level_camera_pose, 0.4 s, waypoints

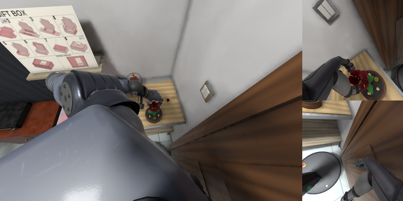R 184 730 -128, -34 90 -27, 60 43 68, 96, tips 15 -12 123, 21 106 124, 4 106 125, -13 107 122, -28 104 102. L 22 609 318, 0 100 0, -99 0 -16, 48, tips 16 -14 124, 24 -77 125, 6 -78 125, -10 -41 61, -21 -40 55. Base. Head 51 60. Camera 1624, 0 87 50, 100 0 0
R546683218466590473560543568096t500500500i500500500m500500500r500500500l500500500 L505652330500600500401500484048t500500500i500500500m500500500r500500500l500500500 B500500500 E500500

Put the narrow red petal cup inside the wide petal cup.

L505653330500600500401500483033t500496500i500501500m500502499r500500501 E499500
